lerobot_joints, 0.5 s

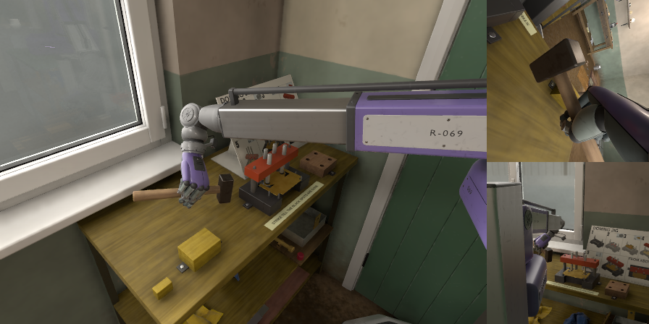R joints 9 78 275 36 -95 -165, 765 4 850, 39 32 -86, -78 61 -12, 0, tips 17 47 120, 23 55 121, 5 38 118, -8 29 62, -18 31 57. Torso joints 703. Base. Camera 448 518 1367, 25 -80 -55, -95 -31 3
{"j1.pos": 9.1, "j2.pos": 78.1, "j3.pos": 274.6, "j4.pos": 36.5, "j5.pos": -95.4, "j6.pos": -165.0, "grip.pos": 0, "thumb_x.pos": 17.1, "thumb_y.pos": 47.3, "thumb_z.pos": 120.4, "index_x.pos": 23.0, "index_y.pos": 54.9, "index_z.pos": 121.2, "middle_x.pos": 4.7, "middle_y.pos": 37.8, "middle_z.pos": 118.1, "ring_x.pos": -7.8, "ring_y.pos": 28.6, "ring_z.pos": 61.8, "little_x.pos": -18.2, "little_y.pos": 31.1, "little_z.pos": 57.0, "t1.pos": 702.5, "forward.pos": 0.0, "left.pos": 0.0, "turn_left.pos": 0.0}

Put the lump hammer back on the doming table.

{"j1.pos": 9.0, "j2.pos": 78.2, "j3.pos": 275.0, "j4.pos": 36.0, "j5.pos": -95.7, "j6.pos": -164.4, "grip.pos": 0, "thumb_x.pos": 20.1, "thumb_y.pos": 74.0, "thumb_z.pos": 103.7, "index_x.pos": 19.9, "index_y.pos": 38.7, "index_z.pos": 115.1, "middle_x.pos": 4.5, "middle_y.pos": 38.4, "middle_z.pos": 118.5, "ring_x.pos": -8.1, "ring_y.pos": 28.6, "ring_z.pos": 63.0, "little_x.pos": -17.0, "little_y.pos": 31.3, "little_z.pos": 57.4, "t1.pos": 702.7, "forward.pos": 10.5, "left.pos": -8.2, "turn_left.pos": 0.0}
